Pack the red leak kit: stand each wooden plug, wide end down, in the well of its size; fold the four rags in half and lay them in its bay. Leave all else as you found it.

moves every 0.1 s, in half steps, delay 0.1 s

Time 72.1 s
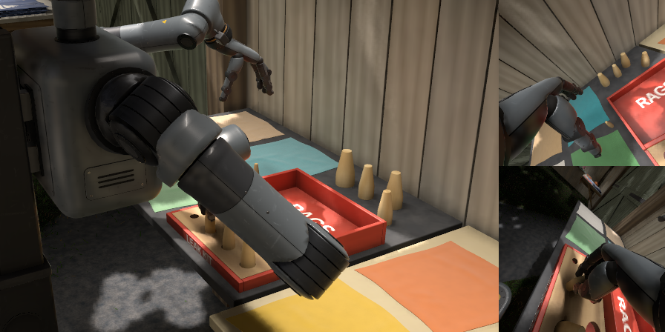C524 R478662561503600507468495595010t517532623i525559624m506557624r486543557e520625453 L497616622501600499414500449096t517513622i529394623m506393625r482393621e390593628

R500508500
R500508500
R500508500
R500508500
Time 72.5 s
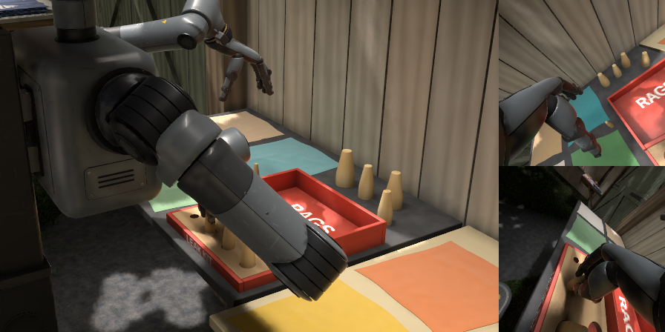C524 R478664561503600507468495595010t517532623i525559624m506557625r486543557e520625453 L497616622501600499414500449096t517513622i529394623m506393625r482393621e390593628

hold
R499502499
hold
hold
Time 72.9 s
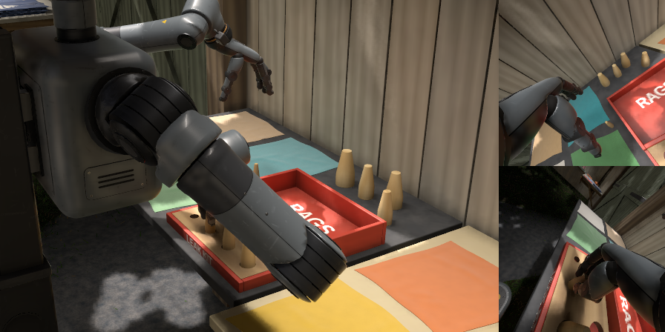C524 R478665561503600507468495595010t517532623i525559624m506557625r486543557e519626453 L497616622501600499414500449096t517513622i529394623m506393625r482393621e390593628

Rt500505499i500497499m500497499
Rt500502500i500499500m500499500
Rt500499500i500501500m500501500
Ri500502500m500502500
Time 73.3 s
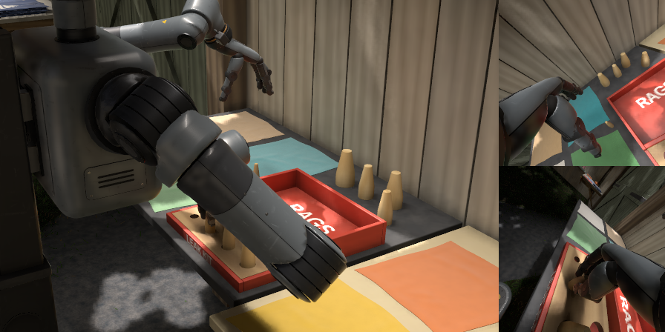C524 R478665561503600507468495595011t516531624i525560625m506558625r486543557e519626453 L497616622501600499414500449096t517513622i529394623m506393625r482393621e390593628

Rt500498500i500502500m500502500
Rt500498500i500503500m500503500
Rt500495500i501506500m500507500r500499502
Rt500491500i501510500m500512500r500499505
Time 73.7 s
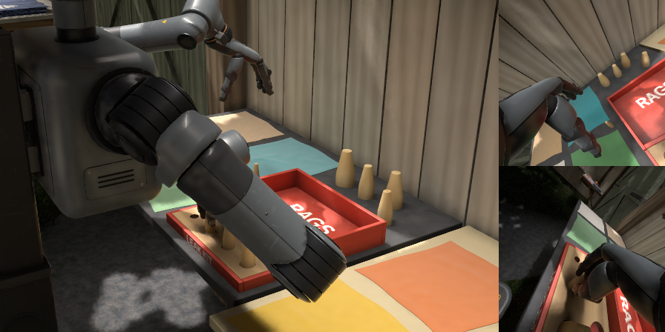C524 R478665561503600507468495595017t516529624i525563625m506561625r486543557e519626453 L497616622501600499414500449096t517513622i529394623m506393625r482393621e390593628

Rt500493500r500499505
Rr500499505
Rr500499505
Rr500499504
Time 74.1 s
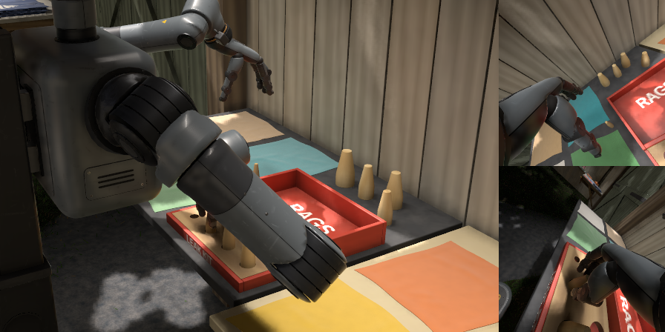C524 R478665561503600507468495595034t516522624i526572625m506572625r487541563e519626453 L497616622501600499414500449096t517513622i529394623m506393625r482393621e390593628

Rr500499503
hold
Rt501500500
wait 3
Lr501508501
Lr503537497
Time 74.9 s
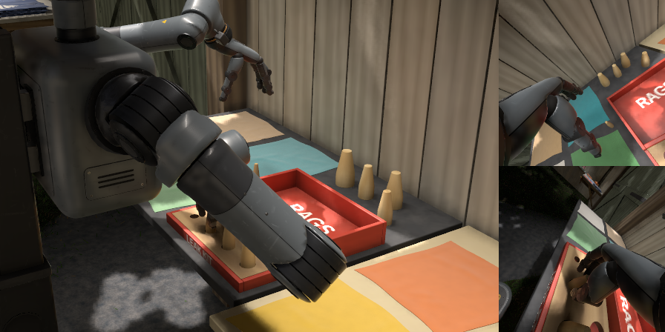C524 R478665561503600507468495595035t517521624i526572625m506572625r487540567e519626453 L497616622501600499414500449096t517513622i529394623m506393625r482393621e390593628

Lr505562472
Lr504554453
Lr501527452
hold
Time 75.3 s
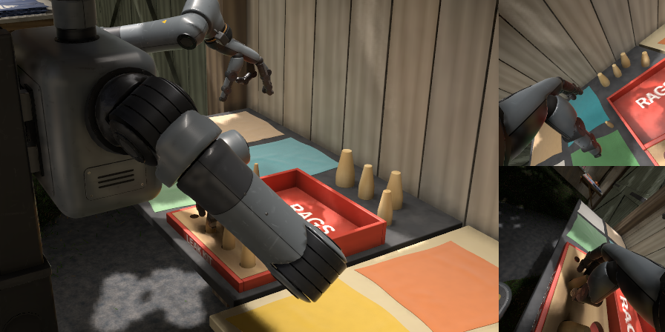C524 R478665561503600507468495595035t517521624i526572625m506572625r487540567e519626453 L497616622501600499414500449096t517513622i529394623m506393625r487459585e390593628

Lr500500490
Lr500499497
R500496500 L501502501t500495501i499505501m500506500
R500490500 L501508501500502500500t500489502i499511501m500511500
